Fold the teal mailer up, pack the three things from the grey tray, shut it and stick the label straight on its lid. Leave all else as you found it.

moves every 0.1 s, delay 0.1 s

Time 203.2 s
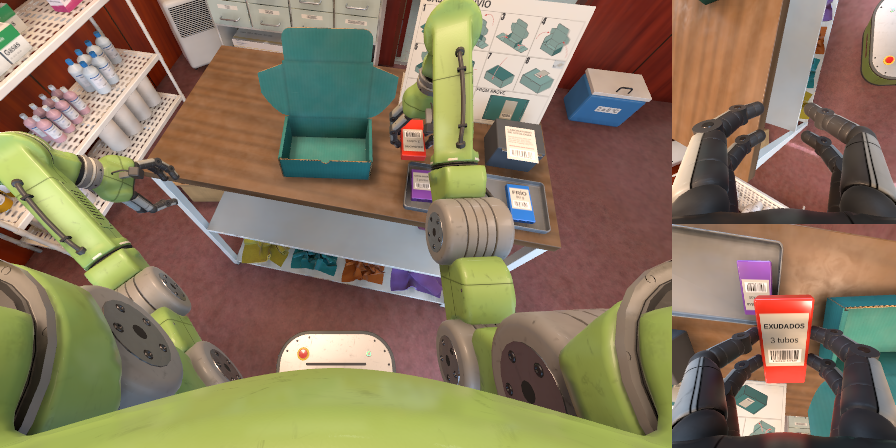C563 R538624375501600510400501506049t519468646i518534646m482533646r482468646e544591298 L398639348537586535500538408044t519529646i518470647m482470646r482529646e425610273 E500563

R446500508
R445500506
R446499505
R446500505
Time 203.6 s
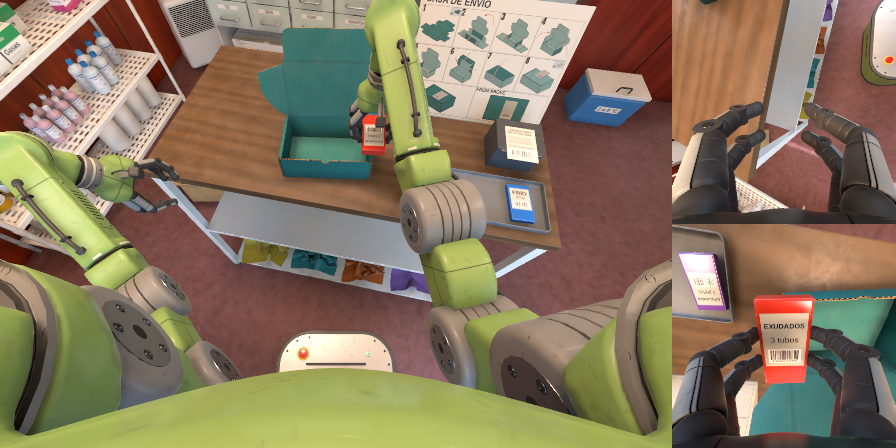C563 R516624378501600510400501506049t519468646i518534646m482533646r482468646e534588302 L398639348538586535500538408044t519529646i518470647m482470646r482529646e425610273 E500563

R446500506501499500500e474486510 Le499501501
R446500506
R447500507
R452507511
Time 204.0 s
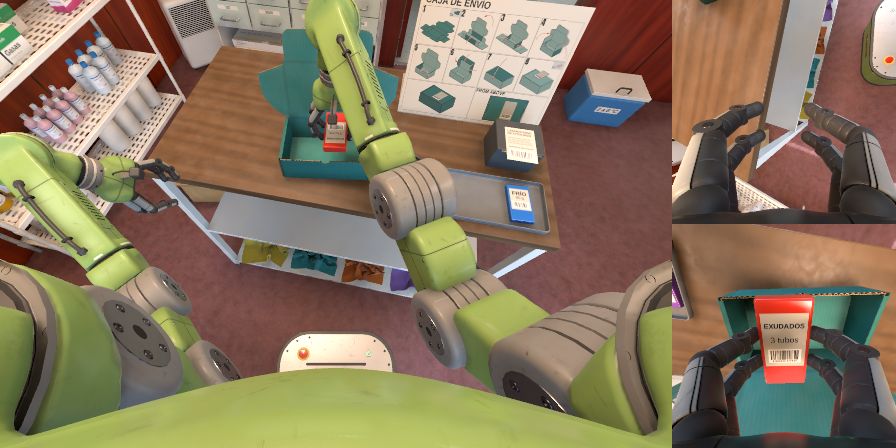C563 R493625381502599510400501505049t519468646i518534646m482533646r482468646e522583307 L398640348538586535500538408044t519529646i518470647m482470646r482529646e425611273 E500563

R461515516
R478530517
R494543515
R502551508
